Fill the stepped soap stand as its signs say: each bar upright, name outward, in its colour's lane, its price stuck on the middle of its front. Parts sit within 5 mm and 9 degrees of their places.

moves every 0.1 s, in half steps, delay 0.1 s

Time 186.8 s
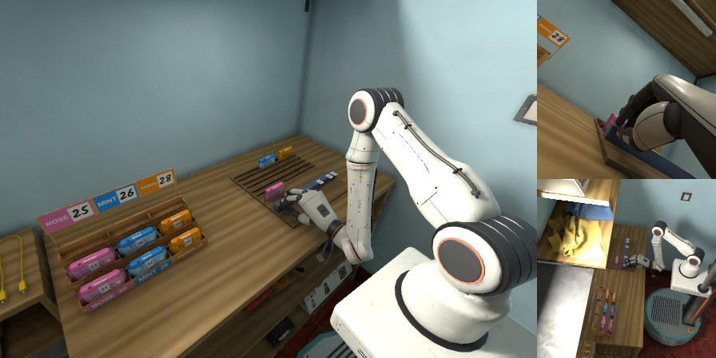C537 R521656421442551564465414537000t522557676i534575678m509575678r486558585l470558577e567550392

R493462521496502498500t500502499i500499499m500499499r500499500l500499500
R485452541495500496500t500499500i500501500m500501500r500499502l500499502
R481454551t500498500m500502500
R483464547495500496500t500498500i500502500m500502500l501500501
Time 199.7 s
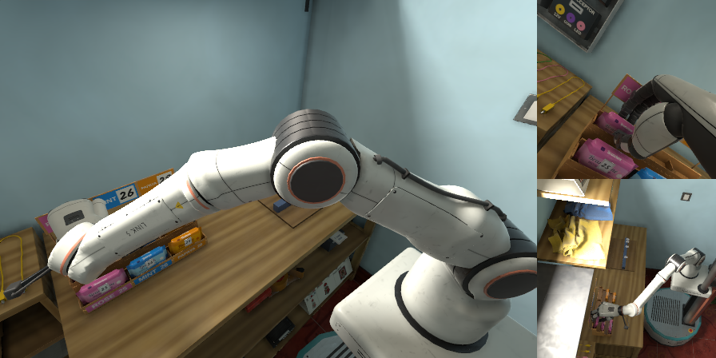C537 R383636355470589535439455565025t521542677i534590678m509587677r486561580l469559572e516542314

R501494503504500502500
R502490501508502506500m501506502
R503488499512502512500m501506502r501500500l499500500
R505486498517500516500
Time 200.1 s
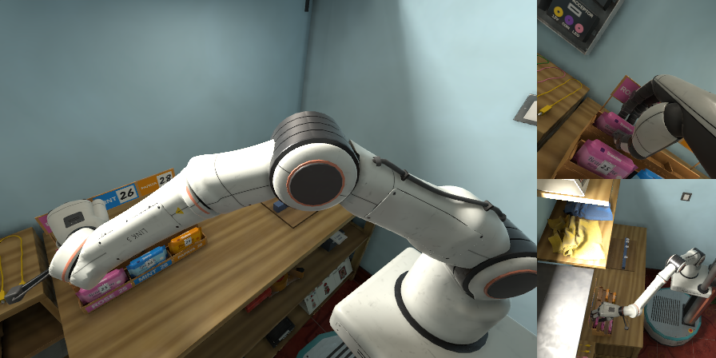C537 R382634355466585540443448563027t521542677i534590678m510591678r486561580l469559572e516542313

R506482496519498517500
R508476492516498518500m500501500r499500500l501500500
R516460483m499498499r499500501l501500501
R523446475499498502500r499498506l502498504
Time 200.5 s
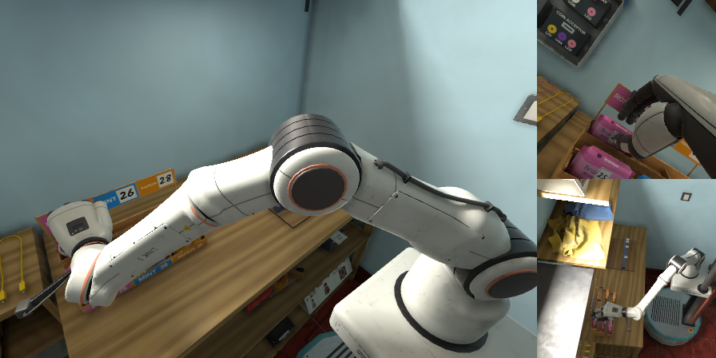C537 R384627353457576548448435556028t521542677i534590678m509593678r486561581l469559573e517541311

R528448479495500496500m500498499r500498505l502496505
R535468493492500492500t500497500i500503500m500501500r500498509l500499506
R551490523i500504500m500503500l500499504
R570502555497500497500t500497500r500499507
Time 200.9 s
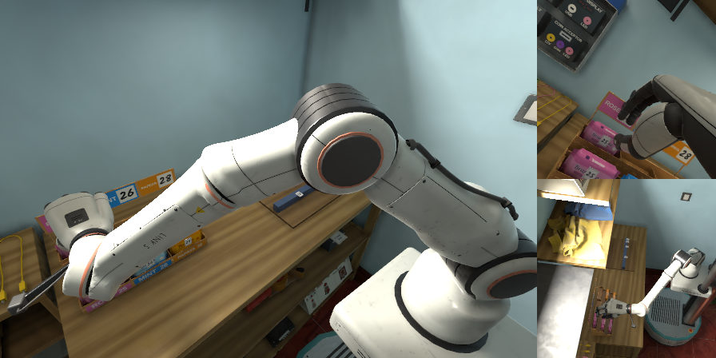C537 R391622353459579545446439558032t521540677i534593678m509593678r486558590l469556579e524530312

R588512580m500501500r500500503l501500502
R599514591r500499502l501500502
R603514595497502497500l500500502
R599514595r500500501l500500503
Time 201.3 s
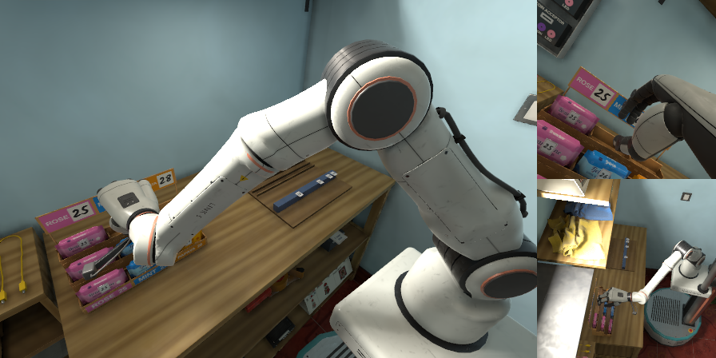C537 R411625372460580544445440559034t521539677i534594678m509594678r486557593l470556582e533520320

R595514598
R594514602499500497500l501500502
R593512604497502497500
R593512604497502497500
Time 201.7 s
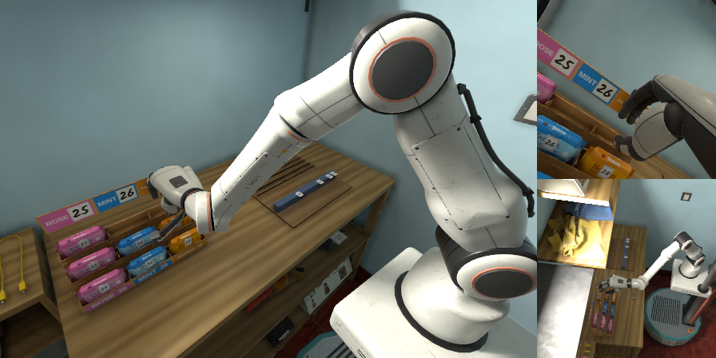C537 R431628393461581543444442560034t521539677i534594678m509594678r486557594l470556584e541514331

R591514603497502497500
R590514607
R585514607
R583514608499500497500
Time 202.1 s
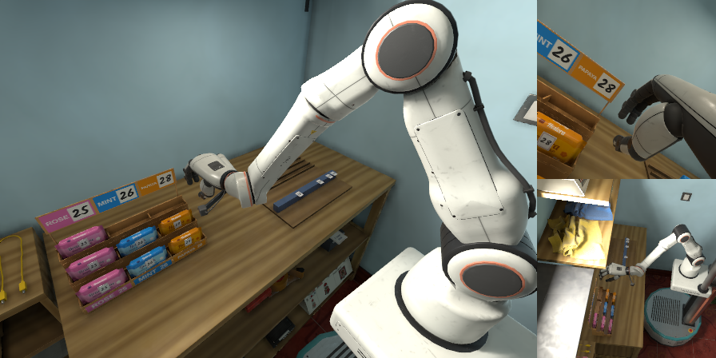C537 R450632417462583542444444561034t521539677i534594678m509594678r486557594l470556584e549513342

R583514608
R582512610498502499500
R580514609498502499500
R579516611498502499500
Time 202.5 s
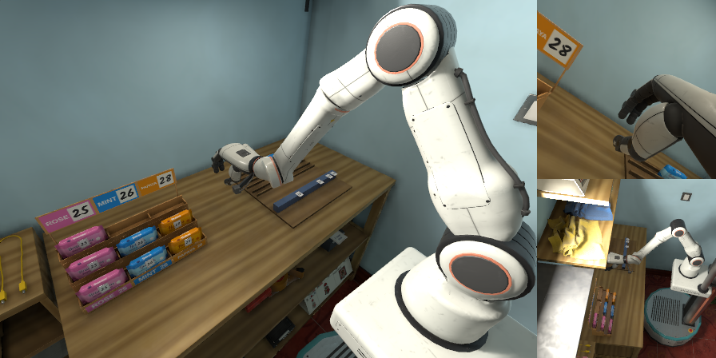C537 R467636440464584540443446562034t521539677i534594678m509594678r486557594l470556584e555515355

R579516613498502499500
R577516612499502497500
R574514613499500497500
R573514615
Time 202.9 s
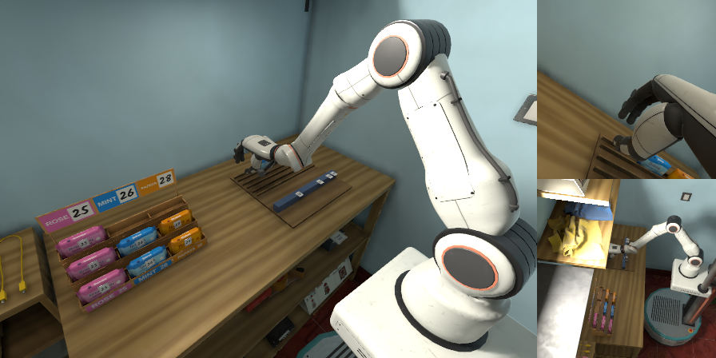C537 R486640469465586538442448563034t521539677i534594678m509594678r486557594l470556584e562521368

R571516614500500500500
R569518611498502499500
R565516605
R557514593501502498500
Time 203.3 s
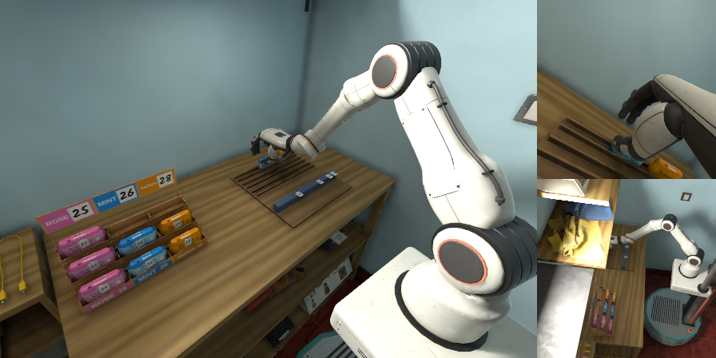C537 R499644490466587537442450564034t521539677i534594678m509594678r486557594l470556584e569531381

R539508568
R523504544
R510500522
hold
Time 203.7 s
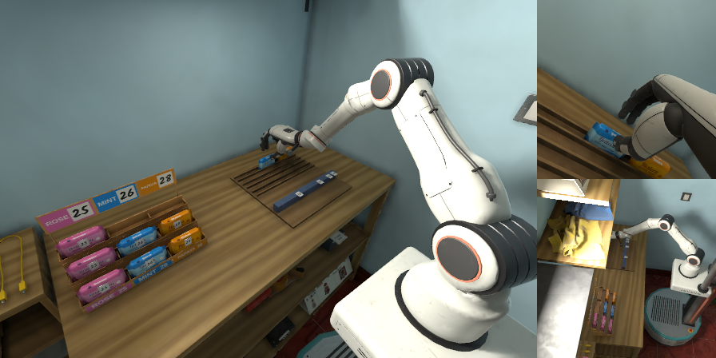C537 R506647501466587537441450564034t521539677i534594678m509594678r486557594l470556584e573537387

hold
hold
hold
hold
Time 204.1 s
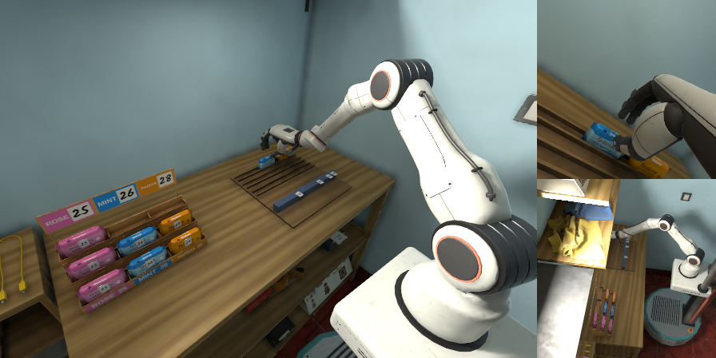C537 R505646501466586537442450564034t521539677i534594678m509594678r486557594l470556584e572537386

R498498495
R496498494
hold
hold
R501500498
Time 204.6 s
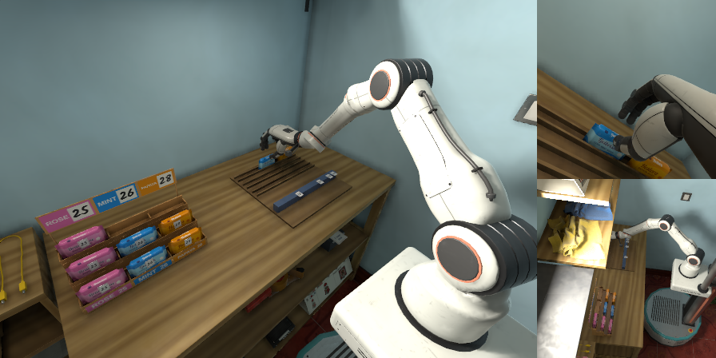C537 R505646500466586537442450564034t521539677i534594678m509594678r486557594l470556584e572537386

R498508499497498497500
R497518503493498495500
R496528505492498492500
R497534503494500493500t500503500i500497500m500497500
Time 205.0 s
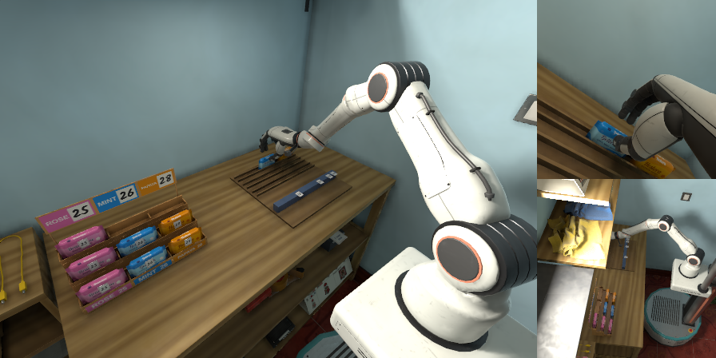C537 R504651501469589533439455565034t521539677i534594678m509594678r486557594l470556584e571539388

R497532501495500496500t500506500i500495500m500495500
R500526500497500497500i500495500m500495500
R503514499t500505500i500495500m500495500
Rt500505500i500495500m500495500
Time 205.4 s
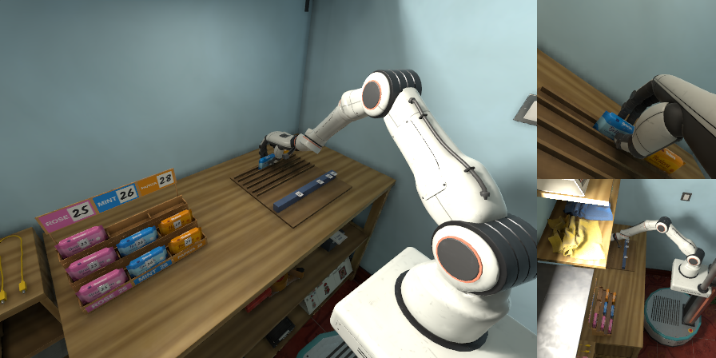C537 R504657501472591531438458566024t521544677i534589678m509589678r486557594l470556584e570543389

Rt500501500i500499500m500499500
Rt500504498i499499499m500499499r500500499
Rt501509497i499497499m500497498r500500496l500500497
Rt501511497i499496499m500496498l501500496
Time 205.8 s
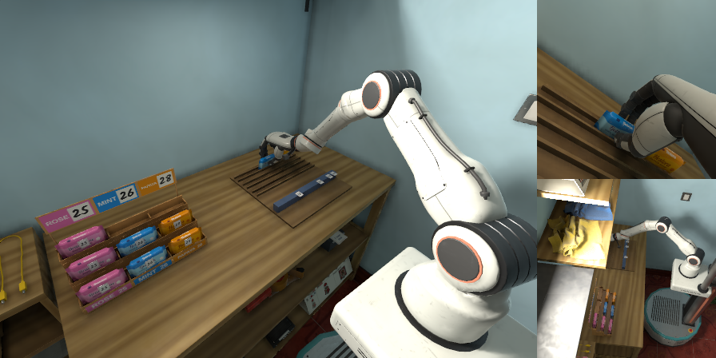C537 R504657501472591531438458566021t521545676i533588678m509588678r486557593l470556584e570543389

Rr500500496
Ri500495499m499496499r500500496l501501496
Rr499500496
R500496500r499500496l500501497
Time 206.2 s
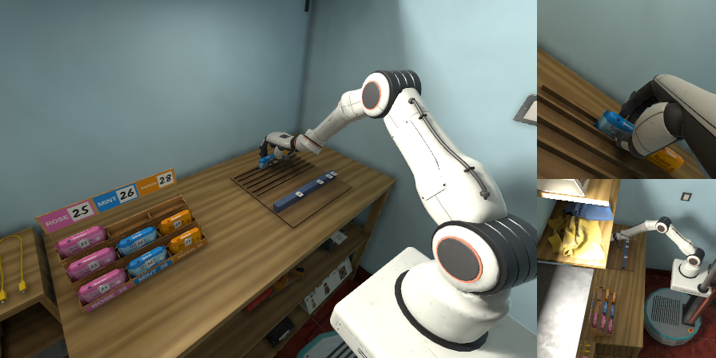C537 R504657501472591531438458566020t521546676i534587678m509587678r486557586l470557578e570543389

Rm500496498r500501496l500501497
hold
Rr500501496l500501497
hold
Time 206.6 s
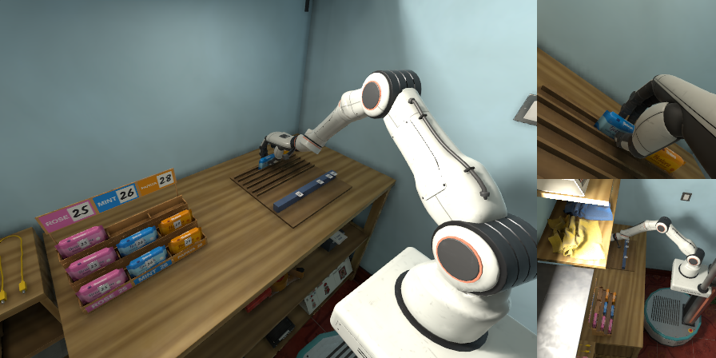C537 R504657501472591531438458566020t521545676i534587678m509587678r486558583l470558575e570543389

R503488497
R508474492r499502498l500501498
R517468479500500500500
R533472462497502497500
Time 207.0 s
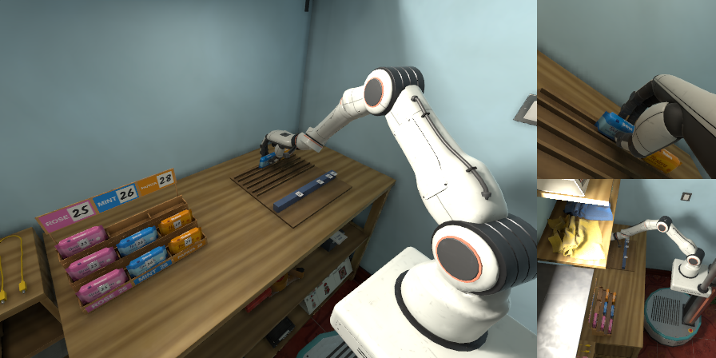C537 R506652498472591531438458566019t522546676i534586678m509586677r486560580l469559572e571539387

R558482449493502495500t500510497m500496499r500502499
R583492441490502494500
R603500445490504494500
R612502454490502494500
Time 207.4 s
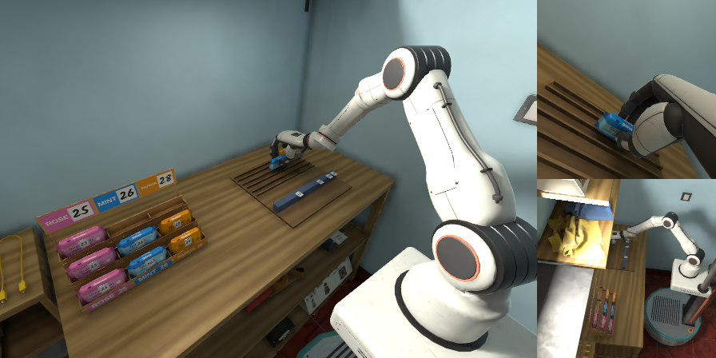C537 R522651488476593527438464570019t521547676i534586678m509587678r486561579l469559572e579527381

R613504463492500494500
R611506468492500494500
R594508472492498494500
R570510477492496492500
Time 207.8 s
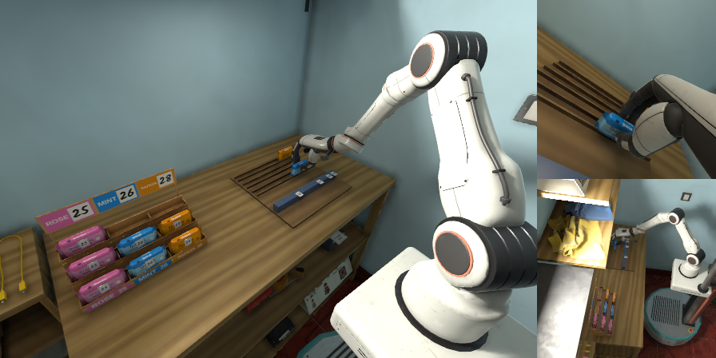C537 R545652481479595523437469571019t521547676i534586678m509587678r486561579l469559572e589523378

R545516486494496493500t500505499i499498499m500498499
R520526493494498493500t501500500i500499500m500499500
R504524495494500493500t500499500i500501500m500501500
R499512497t500499500i500502500m500502500
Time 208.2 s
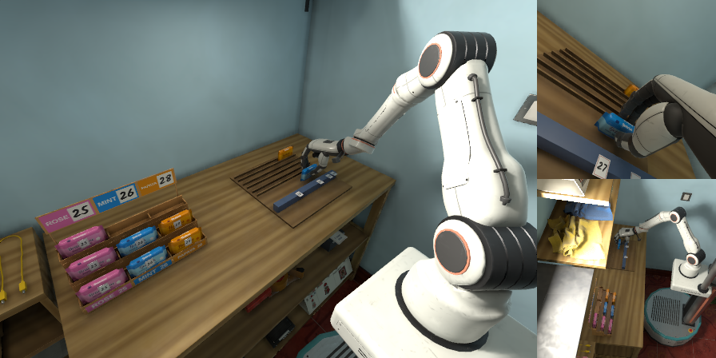C537 R551657479483597518435475571021t521545676i534587678m509588678r486561579l469559572e591524380

Rt500498500i500503500m500503500
R502498496t500497500i500503500m500503500
Rt500497500i500504500m500504500
hold
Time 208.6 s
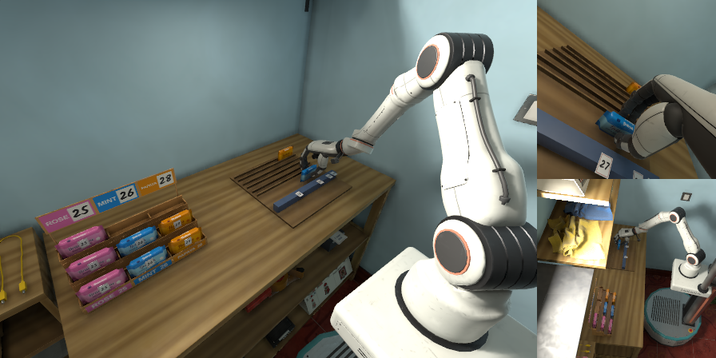C537 R551657479484597518435475572028t521542676i534591678m509591678r486561579l469559572e591524380

Rt500499500
R502484501503500503500t500499500i500501500r500499502l500499502
R504462502510500508500t500501500i500499500r500497509l501497508
R511454489517500516500t500505500i500495500m500495500r500496514l501496512
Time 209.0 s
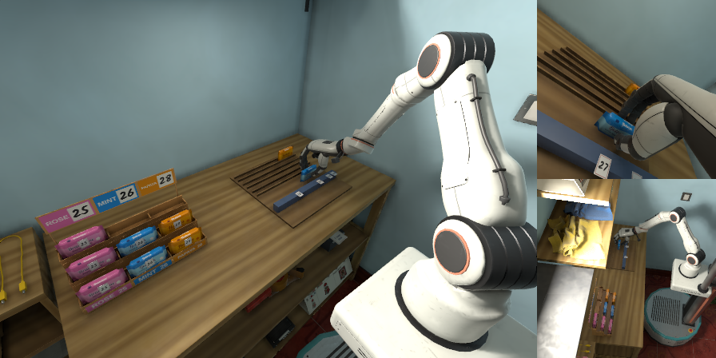C537 R551653480481596522436471571030t521542676i534593678m509593678r486559583l469558575e592522378

R523462471525500523500
R546478467531498530500t500504500i500494500m500495500
R570494473532498533500t500503500i500495500m500495500
R591510490529498529500t500501500i500499500m500499500
